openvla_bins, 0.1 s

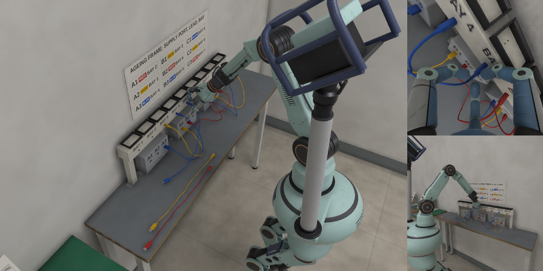R -51 -146 1603, -59 43 69, 12 -79 60, 21, tips 0 -19 133, 16 9 133, -16 9 133. Base. Camera 1178, 0 -72 -69

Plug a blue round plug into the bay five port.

131 127 124 128 128 128 39 128 128 128 128 128 128 128 128 128 128 128 128
